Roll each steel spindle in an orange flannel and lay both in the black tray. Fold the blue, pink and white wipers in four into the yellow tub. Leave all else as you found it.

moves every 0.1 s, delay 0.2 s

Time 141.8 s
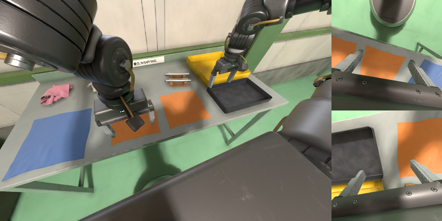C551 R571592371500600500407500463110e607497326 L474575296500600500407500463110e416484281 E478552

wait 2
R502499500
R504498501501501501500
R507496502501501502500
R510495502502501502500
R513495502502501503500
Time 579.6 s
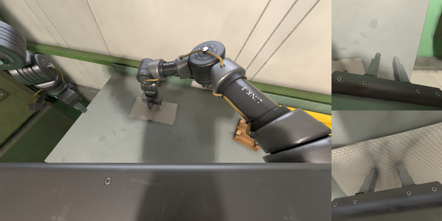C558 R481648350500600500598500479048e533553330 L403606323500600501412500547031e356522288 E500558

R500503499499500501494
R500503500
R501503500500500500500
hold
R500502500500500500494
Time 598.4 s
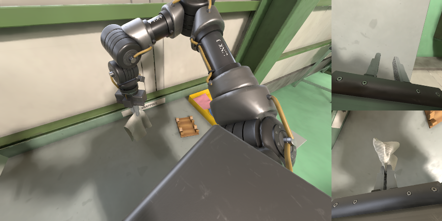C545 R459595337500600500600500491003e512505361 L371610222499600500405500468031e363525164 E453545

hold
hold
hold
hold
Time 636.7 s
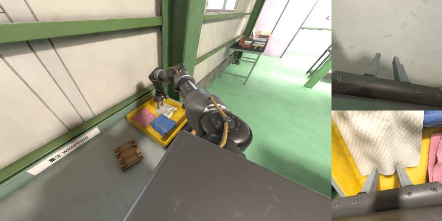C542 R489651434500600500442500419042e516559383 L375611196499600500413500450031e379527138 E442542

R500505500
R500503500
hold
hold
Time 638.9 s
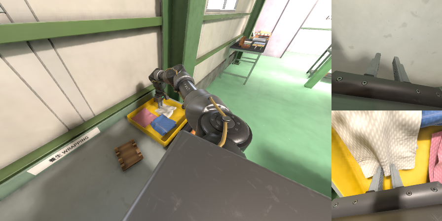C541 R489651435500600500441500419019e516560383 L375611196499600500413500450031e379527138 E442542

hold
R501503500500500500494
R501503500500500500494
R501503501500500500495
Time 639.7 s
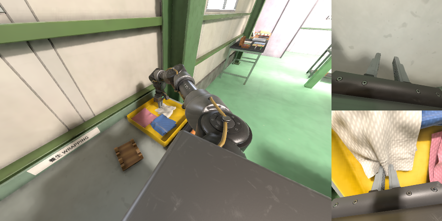C542 R489651435500600500441500419010e516559384 L375611196499600500413500450031e379527138 E442542

R501502500500500500510
R501502500500500499509
R501501500
hold
R500499501
R499498501
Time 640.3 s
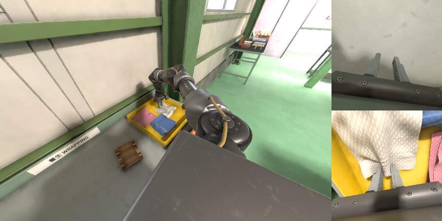C542 R489651435500600500441500419020e516559383 L375611196499600500413500450031e379527138 E442542

R498497501
R498497501
R498496501
R499497501
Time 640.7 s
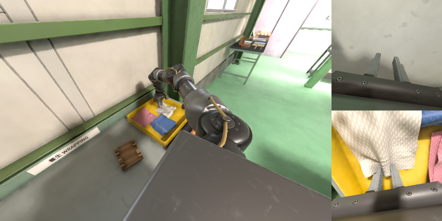C542 R489651435501600500441500419019e515559383 L375611196499600500413500450031e379527138 E442542

hold
hold
R500500500500500500492
hold
hold
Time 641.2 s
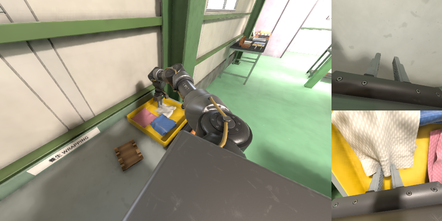C542 R488650435500600500441500419019e514559383 L375611196499600500413500450031e379527138 E442542

hold
R500500500500500500494
hold
R500500500500500500494
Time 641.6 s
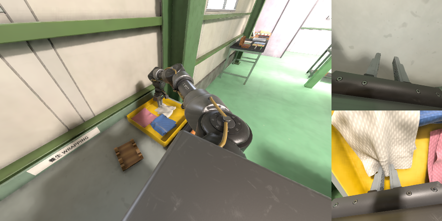C542 R488650435500600500441500419013e514559383 L375611196499600500413500450031e379527138 E442542

R500500500500500500494
R500500500500500500495
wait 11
R500499500
R500496499
R501492499
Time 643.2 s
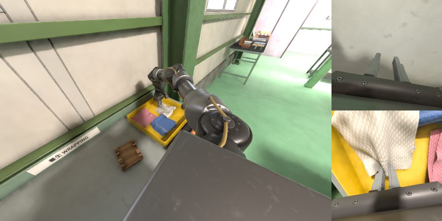C542 R488650435501600500441500419010e514559383 L375611196499600500413500450031e379527138 E442542

R501488498500500501500
R502485498
R502484497
R503484497
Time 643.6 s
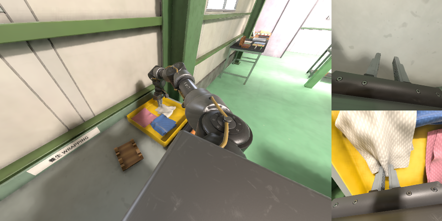C542 R489647435500600500441500419010e516556383 L375611196499600500413500450031e379527138 E442542

R503484497
R503484497
R504484497
R505484497
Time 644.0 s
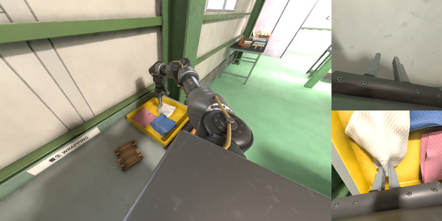C542 R490640434500600500441500419010e521552384 L375611196499600500413500450031e379527138 E442542

R505484496
R505485496
R505486496
R504487497
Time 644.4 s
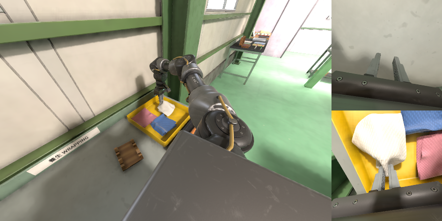C542 R491633433500600500441500419010e525548384 L375611196499600500413500450031e379527138 E442542

R503490498
R502493498
hold
hold
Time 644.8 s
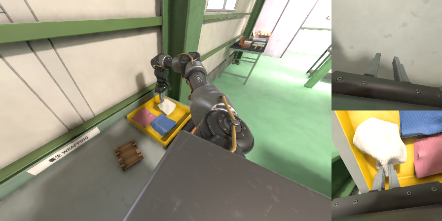C542 R493628431500600500441500419010e529545384 L375611196499600500413500450031e379527138 E442542

hold
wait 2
R498501502
R494503505500501501500
R491506508
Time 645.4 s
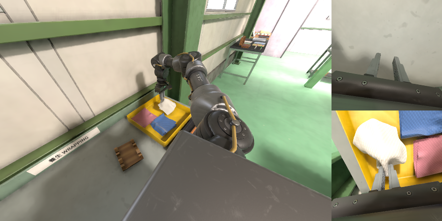C542 R493627431500600500441500419010e530545384 L375611196499600500413500450031e379527138 E442542

R489508509501502501500
R488508510502502501500
R488508510
R488509509501501502500
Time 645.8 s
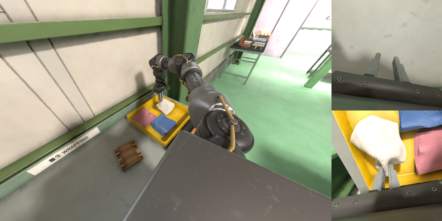C542 R489630434498600501439500421010e524547384 L375611196499600500413500450031e380527138 E442542

R489511508501501502500
R490512508502501502500
R490512508502500502500
R490512508501500503500
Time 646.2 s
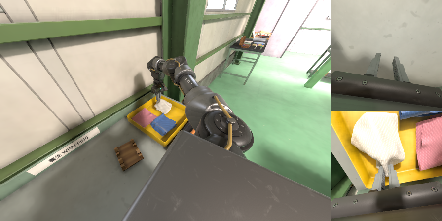C542 R485634438496600502438500421010e516550383 L375611196499600500413500450031e379527138 E442542

R490512508501500503500e485510496
R490513507502500502500
R491513507502500502500
R492515507502500502500
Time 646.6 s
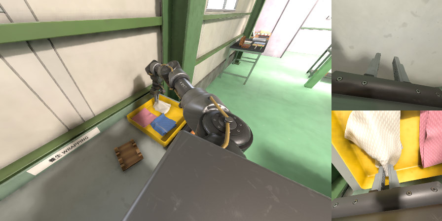C542 R480640441493600504438499421010e509555382 L375611196499600500413500450031e380527138 E442542

R493515506502500502500
R494514505
R495513504501500502500
R496510503
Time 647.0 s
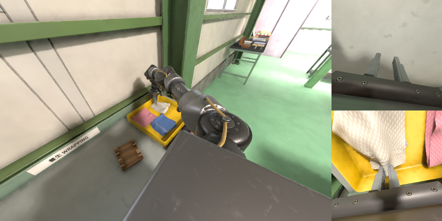C542 R477646444490599507438499421010e503561380 L375611196499600500413500450031e380527138 E442542

R498507502
hold
R500502501
hold
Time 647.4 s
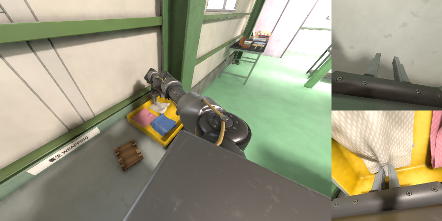C542 R476649445489599508438499421010e500566379 L375611196499600500413500450031e379527138 E442542

hold
hold
R500500500500500500510
R500500500500500500506
hold
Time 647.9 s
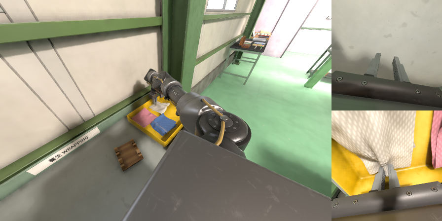C542 R476650445489599508438499421010e499566378 L375611196499600500413500450031e379527138 E442542

hold
hold
hold
hold
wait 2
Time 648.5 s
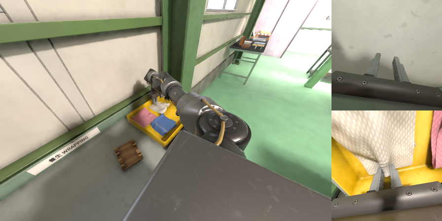C542 R476650445489599508438499421016e499566378 L375611196499600500413500450031e379527138 E442542

hold
hold
hold
hold
hold
hold
hold
hold
hold
hold
hold
hold
hold
hold
hold
hold
hold
hold
hold
hold
hold
hold
hold
hold
hold
hold
hold
hold
hold
hold
hold
hold
hold
hold
hold
hold
hold
hold
hold
hold
hold
R500500500500500500508
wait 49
R500500500500500500508
hold
hold
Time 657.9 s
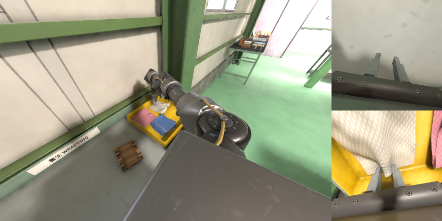C542 R476650445489599508438499421024e499566378 L375611196499600500413500450031e379527138 E442542

hold
R500500500500500500508
hold
R500500499500500500508
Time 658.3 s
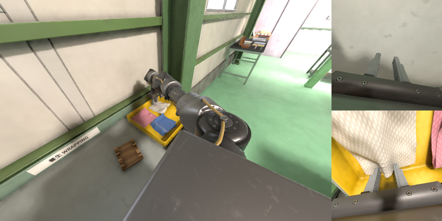C542 R476650445489599507438499421032e499566378 L375611196499600500413500450031e379527138 E442542

R500499499
R500498500500500500504
R500498500
R500498500
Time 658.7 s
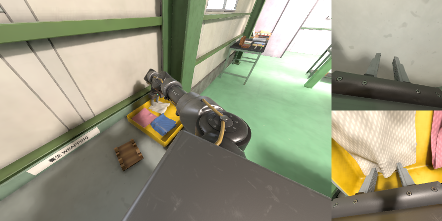C542 R476650445489599508438499421048e499566378 L375611196499600500413500450031e379527138 E442542

R500495500
R500492500
R501487500
R501484499
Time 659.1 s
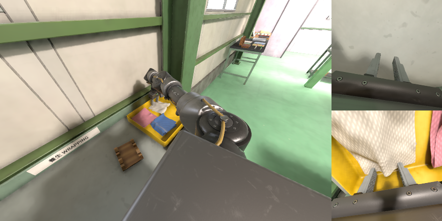C542 R475648445489599507438499421052e499565378 L375611196499600500413500450031e379527138 E442542

R503485498
R505486497
R508483496499501499500
R510479495
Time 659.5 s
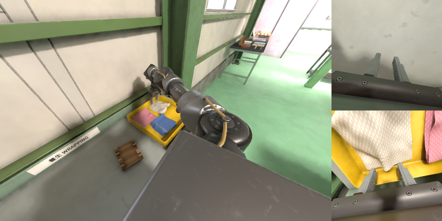C542 R476643445489599508438499421052e502561380 L375611196499600500413500450031e379527138 E442542

R511478494499500498500
R512477493499500498500
R511477492499500498500
R511478492498500498500
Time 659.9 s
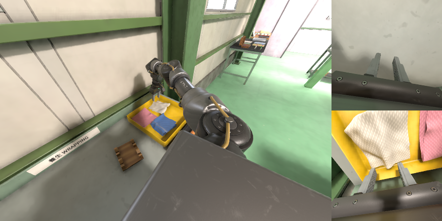C542 R480635443490599507438499422052e510553382 L375611196499600500413500450031e379527138 E442542

R510480493
R508482494499500499500
R507486495499500499500e510486500
R505490496e505487499
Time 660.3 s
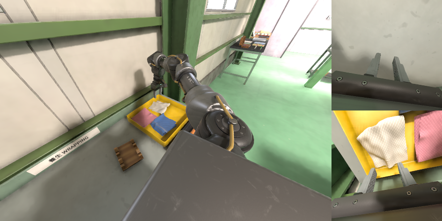C542 R484626440493600505438499422052e517547384 L375611196499600500413500450031e379527138 E442542

R503495498
hold
R500500500
hold
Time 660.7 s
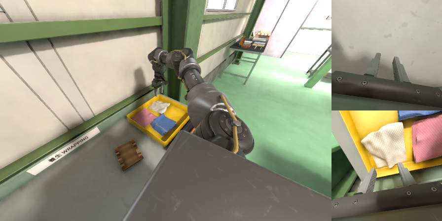C542 R486621439494600504438499422052e521542384 L375611196499600500413500450031e379527138 E442542

R500500499500500499500
R503504497
R506510495499500499496
R511517493498500498500
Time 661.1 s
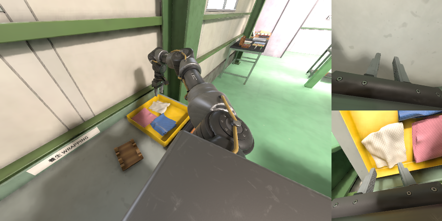C542 R486621438494600504438500422052e521542384 L375611196499600500413500450031e379527138 E442542

R514521491498499497496
R515522490498499497500
R513522490499499498500
R512523491499499498500
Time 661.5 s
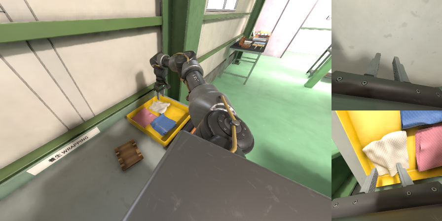C542 R491628435498600502438500421046e524545384 L375611196499600500413500450031e379527138 E442542

R510524492499500498500
R507524494499500499500
R505522496
R503517498
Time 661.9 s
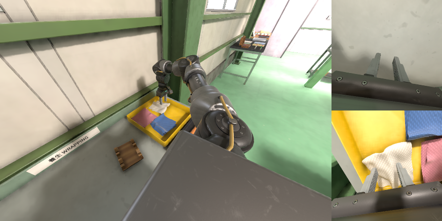C542 R496638432500600500439501421046e529549385 L375611196499600500413500450031e379527138 E442542

R502512498
R501506499
hold
hold
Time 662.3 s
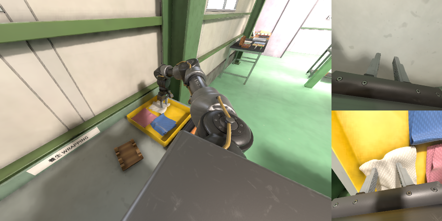C542 R497645431500600500439500421046e530553384 L375611196499600500413500450031e379527138 E442542

R500502499
R501506498
R502508498
R502508499500500500497
R501507499
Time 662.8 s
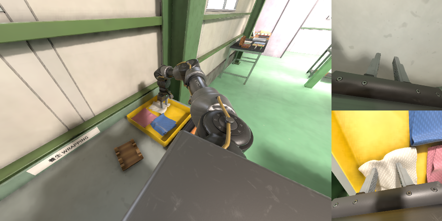C542 R497646430500600500439500421046e531554385 L375611196499600500413500450031e380527138 E442542

R500506498
R501504498
hold
hold
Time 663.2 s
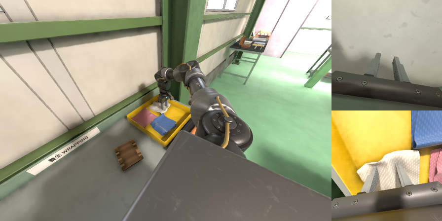C542 R498649430500600500439500421043e531555385 L375611196499600500413500450031e379527138 E442542

hold
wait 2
R499503500
R499505500499499501500
R499505500
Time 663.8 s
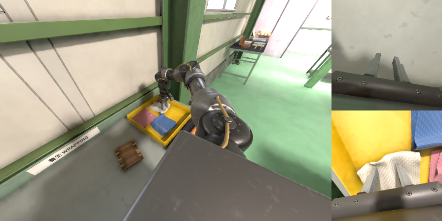C542 R498650430500600500439500421043e531556385 L375611196499600500413500450031e379527138 E442542

R500501501
hold
R500501500
hold
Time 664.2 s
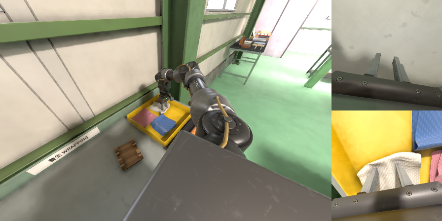C542 R498651430500600499439499420043e531556385 L375611196499600500413500450031e379527138 E442542

R500501500
R500502500
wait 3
R500502500500500500495
hold
hold
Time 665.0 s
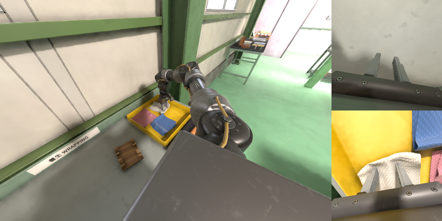C542 R497651430499600499439499420043e531556385 L375611196499600500413500450031e379527138 E442542

hold
R500502501500500500494
R501502500
R501502500
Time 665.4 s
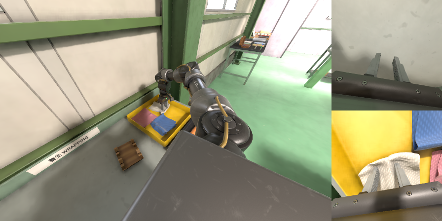C542 R497651430499600500439499420038e531557385 L375611196499600500413500450031e379527138 E442542

hold
R500502500500500499494
hold
hold
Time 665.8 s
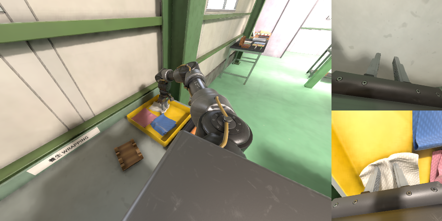C542 R498651430499600500439499420032e531557385 L375611196499600500413500450031e379527138 E442542

R500503500
R500503500499500500493
R500502499
R501502500500500500500
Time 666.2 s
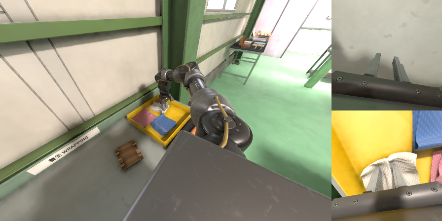C542 R497651430500600500439500421026e530557385 L375611196499600500413500450031e379527138 E442542

hold
R501503500500500500494
R500503500
hold
